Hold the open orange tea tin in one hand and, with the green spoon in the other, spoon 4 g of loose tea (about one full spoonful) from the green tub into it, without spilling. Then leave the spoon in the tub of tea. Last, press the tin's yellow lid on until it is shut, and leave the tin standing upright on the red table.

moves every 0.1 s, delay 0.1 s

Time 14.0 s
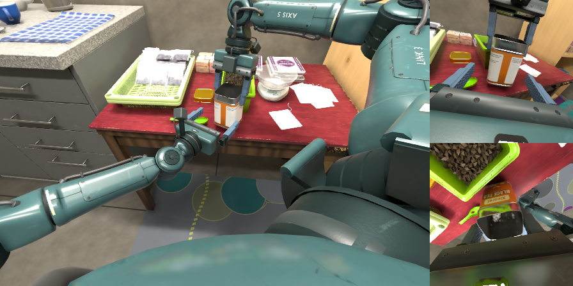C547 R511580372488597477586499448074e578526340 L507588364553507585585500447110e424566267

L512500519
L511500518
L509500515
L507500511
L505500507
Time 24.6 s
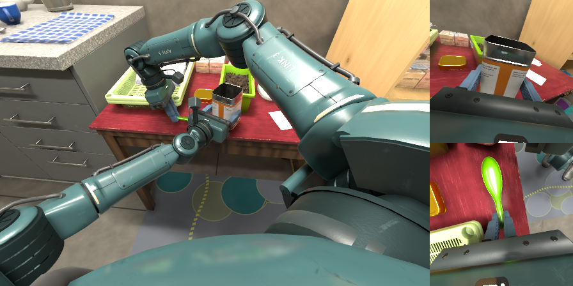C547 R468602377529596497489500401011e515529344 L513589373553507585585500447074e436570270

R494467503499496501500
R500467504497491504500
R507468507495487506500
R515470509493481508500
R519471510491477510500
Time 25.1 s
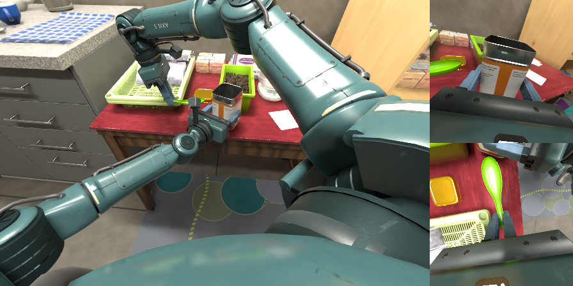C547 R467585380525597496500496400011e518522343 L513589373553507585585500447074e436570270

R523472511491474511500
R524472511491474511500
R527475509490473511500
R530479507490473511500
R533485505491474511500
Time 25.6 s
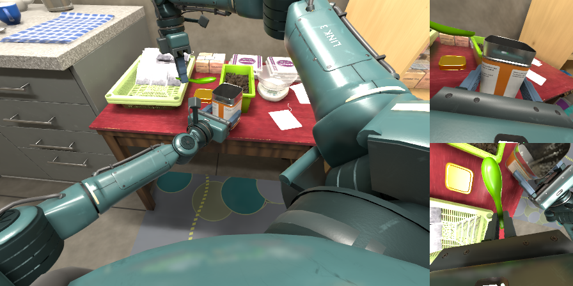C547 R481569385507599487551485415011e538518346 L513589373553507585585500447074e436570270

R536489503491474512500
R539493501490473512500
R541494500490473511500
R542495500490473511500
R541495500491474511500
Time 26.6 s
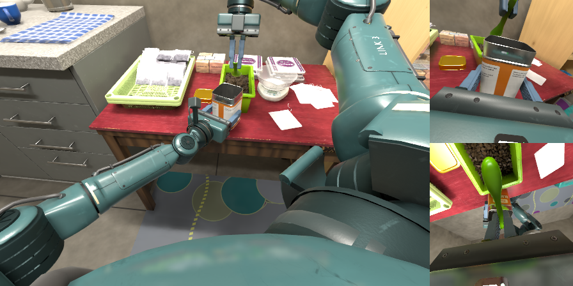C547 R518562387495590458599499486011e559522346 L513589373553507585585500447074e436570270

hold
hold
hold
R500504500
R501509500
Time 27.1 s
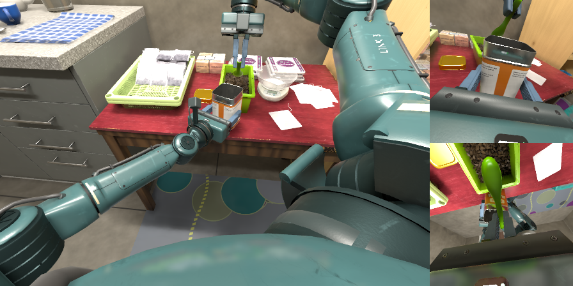C547 R519562387495590457599501489011e560523346 L513589373553507585585500447074e436570270

R501516501499500499500
R501522503
R500526504
R501527505
R501525508501500500500
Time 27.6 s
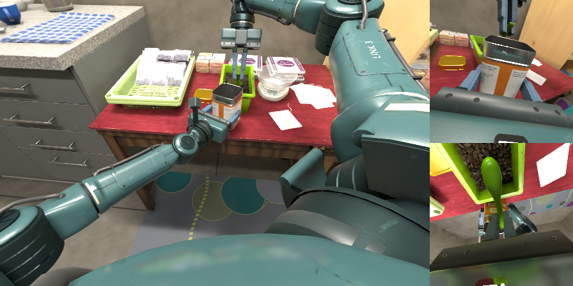C547 R519573388496590456599500489011e559526347 L513589373553507585585500447074e436570270

R501523510
R501520510502500500500
R501519511503500499500
R502518512504499499500
R502517512504500499500
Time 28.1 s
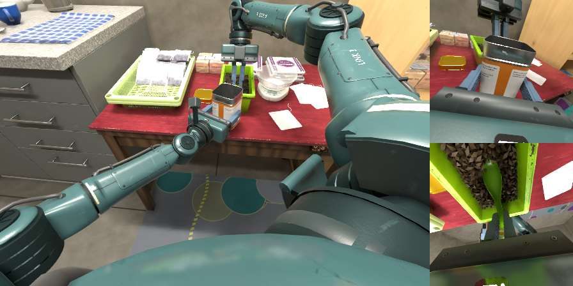C547 R519585394497592460599499490011e555532348 L513589373553507585585500447074e436570270

R502516513505500500500
R501514515507500500500
R502511517509500499500
R502508518510500499500
R502505517512500499500
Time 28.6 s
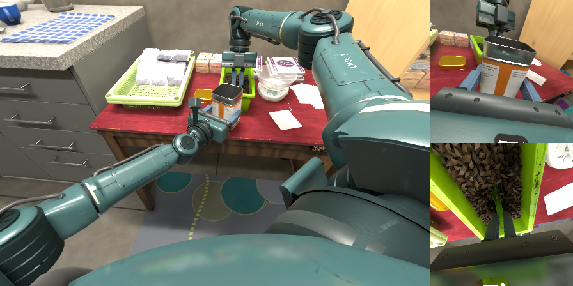C547 R520591402497596473599500489011e553533349 L513589373553507585585500447074e436570270

R502501514514500499500
R501494511515500498500
R500488507514500498500
R500483503512500499500
R500480501510500500500e517486493
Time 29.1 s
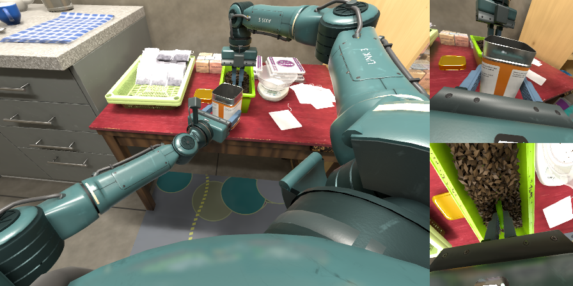C547 R521588407500600495599499489011e561530347 L513589373553507585585500447074e436570270

R500479500508500499500e512488494
R499481499506500499500e509491495
R500487498504500499500
R500492499
R500496500501500500500
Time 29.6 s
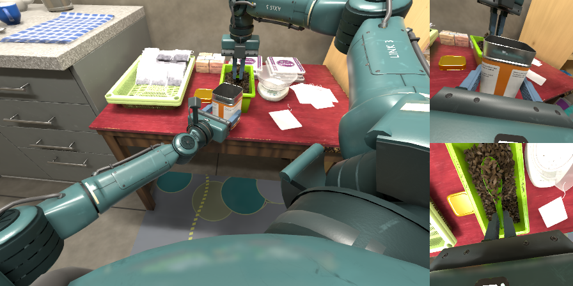C547 R521579407501600507599499489011e567525344 L513589373553507585585500447074e436570270

hold
hold
hold
R498497497500501500500
R497494495500502500500
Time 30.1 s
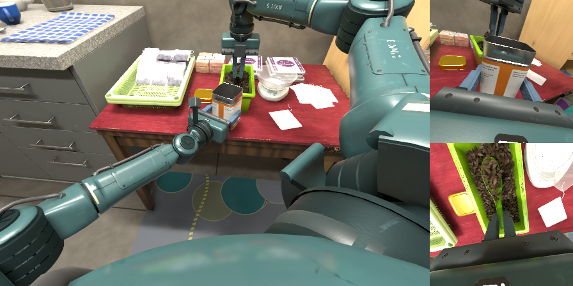C547 R521578406501600507599500488011e568524344 L513589373553507585585500447074e436570270

R494488492500504500500
R492484489499507500500
R490480486499509500500
R488478484500510500500
R487477483500510501500
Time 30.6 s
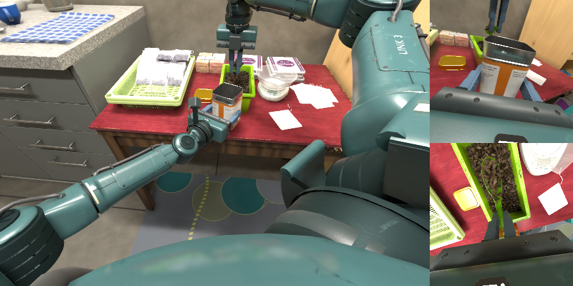C547 R517571401502600507597500477011e568522343 L513589373553507585585500447074e436570270

R487479481499511501500
R486483480499513500500
R485487479499514500500
R483492477499516500500
R482496476499517501500
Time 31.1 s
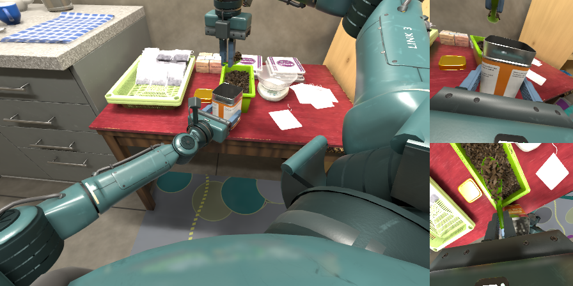C547 R510562390503600505590500456011e568518342 L513589373553507585585500447074e436570270

R482498476499518501500
R482499475499519501500e496492499
R483501476499519501500
R484501477499519501500
R486502479498519501500
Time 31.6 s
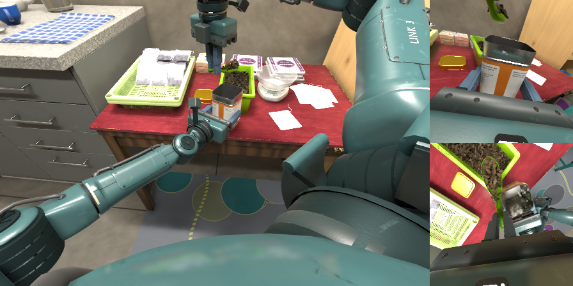C547 R500561377502600503568501426011e566515342 L513589373553507585585500447074e436570270

R486502480498519502500
R487503480498518503500
R490502483498516504500
R493500487496513507500
R496498491495510511500
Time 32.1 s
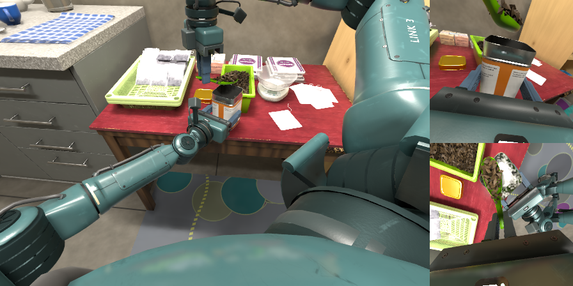C547 R494562368497600499544500410011e565514342 L513589373553507585585500447074e436570270

R499497496494505514500
R502496499493502516500
R504496501492500517500
R506495502493500518500
R507494503493500518500
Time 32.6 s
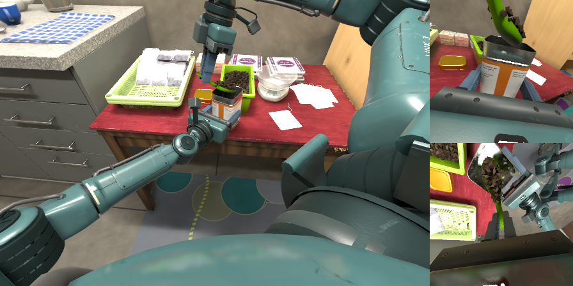C547 R494561366470595488538500408011e576521340 L513589373553507585585500447074e436570270

R508493503493500518500
R508493504493500517500
R509493504493500517500
R509493504493501518500
R509493503492501518500
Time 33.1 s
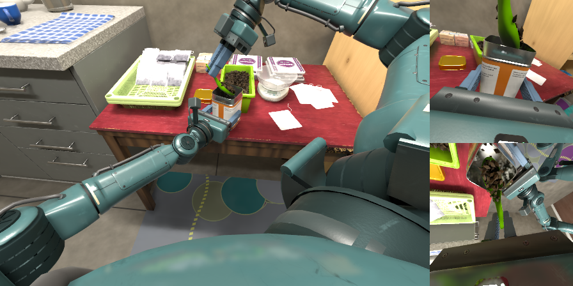C547 R499557368442578477538501408011e587530335 L513589373553507585585500447074e436570270

R510495504492500518500
R510496504493500517500
R511496505493500518500
R511497504493500518500
R512499505493500518500
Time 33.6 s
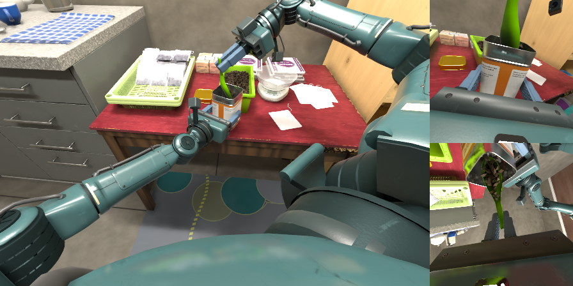C547 R504554371420551468538501407011e594536330 L513589373553507585585500447074e436570270

R513499505493500517500
R513499505493500517500
R513499505493500518500
R513500505492500518500
R513501505492501517500
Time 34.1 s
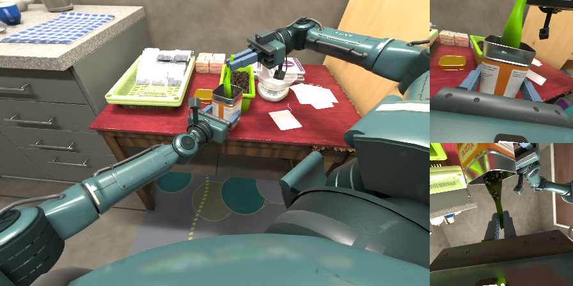C547 R511554373409518463538501407011e598540327 L513589373553507585585500447074e436570270

R513502505493500517500
R513504505493500517500
R511504505494500516500
R510503504494500513500
R507501503496500509500
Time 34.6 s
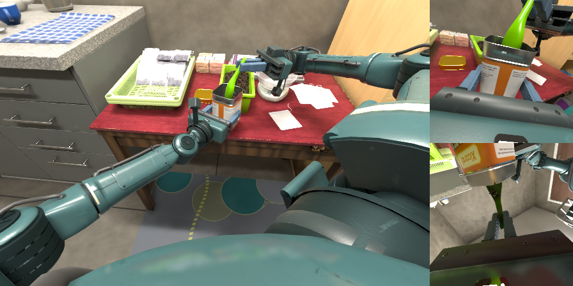C547 R518555376408486463537501407011e596542329 L513589373553507585585500447074e436570270

R504501501498500506500
R501500500499500503500
hold
hold
hold
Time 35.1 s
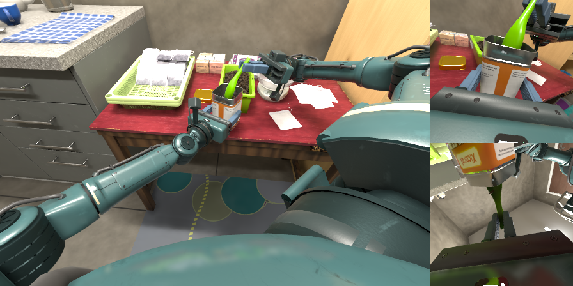C547 R519556377410478464537500407011e595542330 L513589373553507585585500447074e436570270

hold
hold
hold
hold
hold
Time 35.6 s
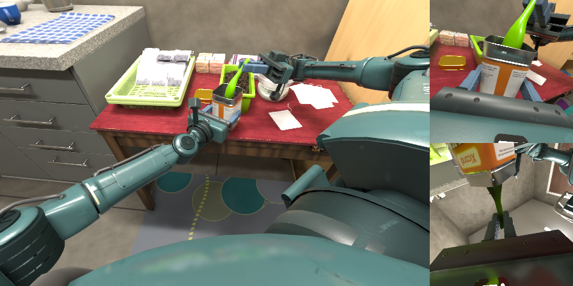C547 R519556377410478463537500407011e595542330 L513589373553507585585500447074e436570270

hold
R498499499501500498500
R496497498502500494500
R491494496504500490500
R488492495506500485500
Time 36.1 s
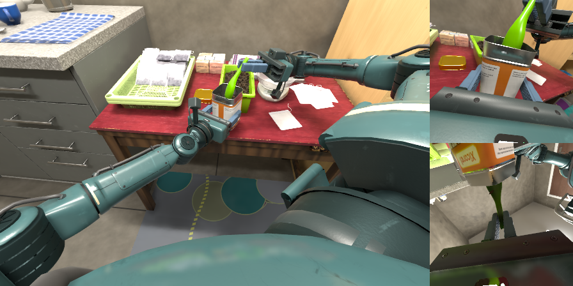C547 R518555376408484463537500407011e595542329 L513589373553507585585500447074e436570270

R485490494508499481500
R484489493509499478500
R482489493509500477500
R483490494509500477500
R482491493510500476500
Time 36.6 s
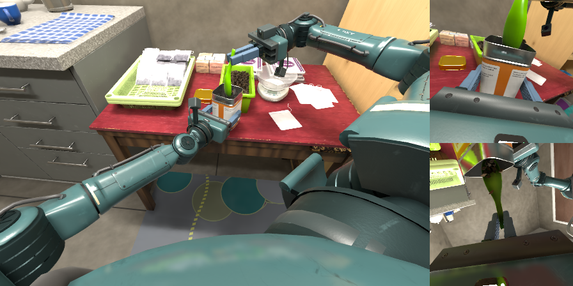C547 R510550373410523463538500407011e598540327 L513589373553507585585500447074e436570270

R482492493510500475500e489485509 Le500501500
R484493496510499477500
R488494500510496479500
R493498505510491481500
R497499512509486484500
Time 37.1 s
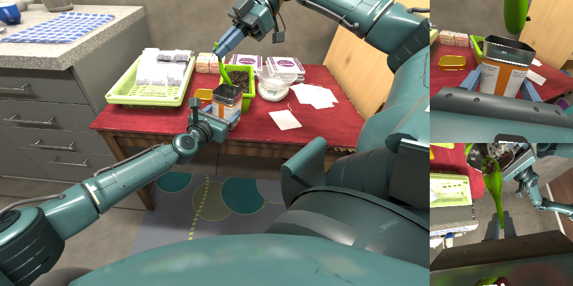C547 R502546371430564469541501409011e591532333 L513589373553507585585500447074e436571270

R503502519508482488500
R507504523508478490500
R510507525508476491500
R511510526508476491500
R514515526509477492500
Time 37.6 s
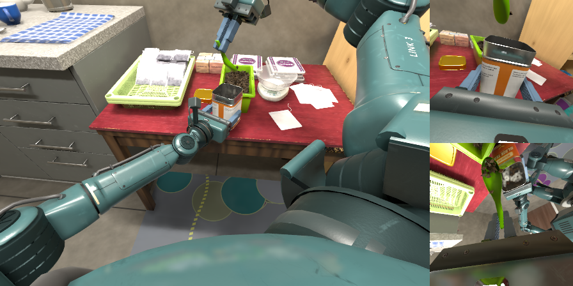C547 R504548381458581459572502430011e571522342 L513589373553507585585500447074e436570270

R517521526511477493500
R519527526513477493500
R521532526514477494500
R521533525514478494500
R521533524514480495500
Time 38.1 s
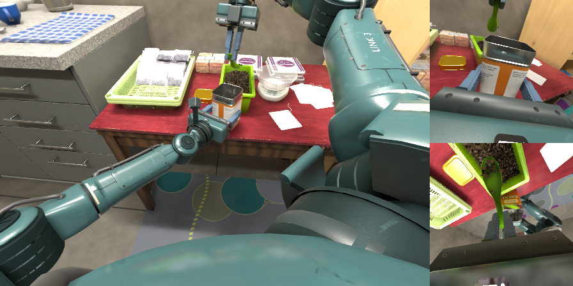C547 R514561395485593466594503466011e555522347 L513589373553507585585500447074e436570270

R516533520513483496500e507504500
R513532516512487496500
R507530510511492497500
R504530505510496499500
R502529502509499500500
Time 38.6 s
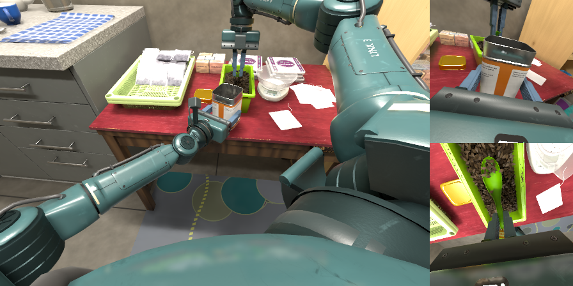C547 R520578404499599486599500489011e558525347 L513589373553507585585500447074e436571270

R501529501508500499500
R500526501507500499500
R500522501506500500500
R500515501504500500500
R500510500502500500500
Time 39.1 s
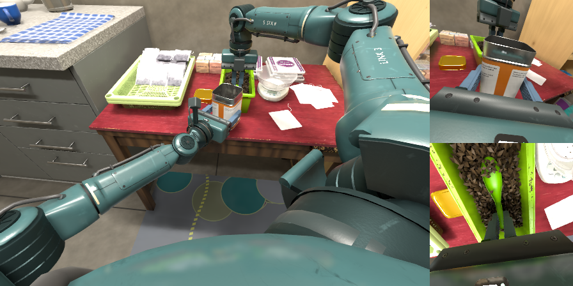C547 R521591405500600499599500490011e566529345 L513589373553507585585500447074e436571270

R500505500
R500502500500500500500
hold
hold
hold
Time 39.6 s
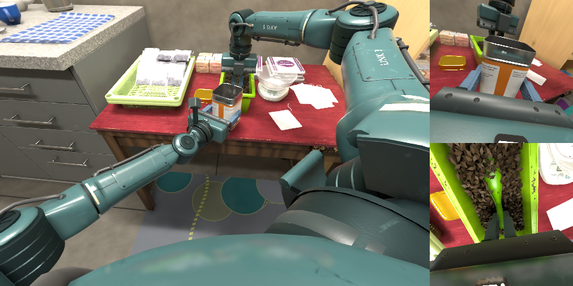C547 R521593405500600501599500490011e567530345 L513589373553507585585500447074e436571270

hold
hold
R500500499500500500519
hold
R500500500
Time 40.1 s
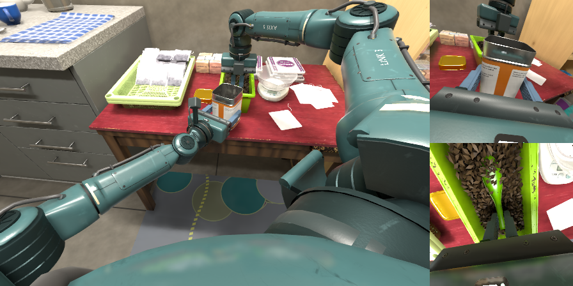C547 R521593404500600501599500490018e567530345 L513589373553507585585500447074e436571270

hold
hold
hold
hold
hold
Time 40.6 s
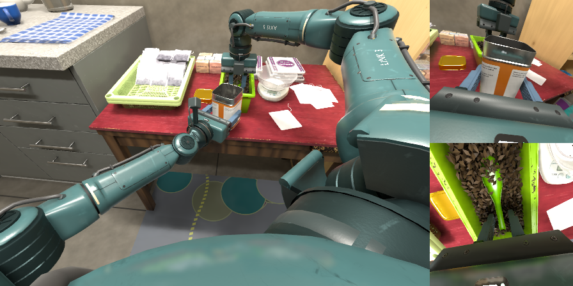C547 R521593405500600501599500490030e567530345 L513589373553507585585500447074e436571270

hold
hold
hold
hold
hold
